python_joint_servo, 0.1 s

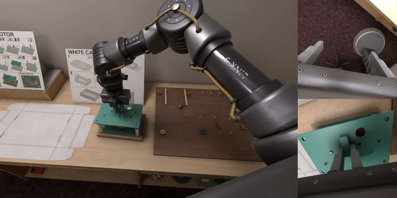R joints 104 -5 -124 80 -57 20 20, 545 -10 128, 0 0 -100, -40 -92 0, 16. L joints 3 123 4 139 -68 27 145, 296 459 311, 0 0 -100, 0 -100 0, 110. Torso joints 758. Base. Head -17 48. Camera 126 -23 652, 64 -19 -75, -29 -96 0
right.servo_j([1.815, -0.091, -2.160, 1.397, -1.003, 0.344, 0.358])
right.gripper.move(0.016)
left.servo_j([0.060, 2.146, 0.075, 2.432, -1.190, 0.464, 2.527])
left.gripper.move(0.110)
torso.move(0.758)
base.move(0.000, 0.000, 0.000)
head.move(-0.294, 0.842)

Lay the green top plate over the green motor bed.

right.servo_j([1.804, -0.093, -2.164, 1.391, -0.999, 0.337, 0.355])
right.gripper.move(0.000)
left.servo_j([0.063, 2.146, 0.074, 2.433, -1.191, 0.464, 2.528])
head.move(-0.295, 0.842)
